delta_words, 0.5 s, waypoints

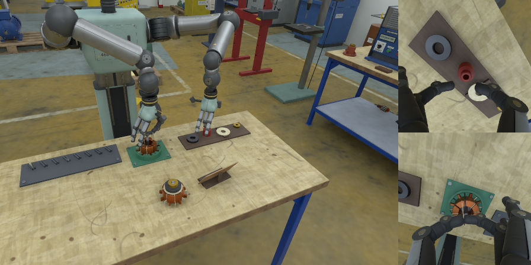R -166 644 895, 0 100 0, -67 0 -74, 0, tips 0 -10 128, 23 77 145, 0 5 130, -23 78 145. L 78 695 1067, 0 100 -1, 34 1 94, 34, tips 0 27 129, 23 -103 129, 0 -25 131, -23 -103 129. Base. Camera 771, 3 57 82, 100 -5 0

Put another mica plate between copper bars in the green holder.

R down 21 tipaway 0t500502498i500500500m500494497r500500500 L right 0 close 1t500500499i500500500m500500500r500500500 B500500500
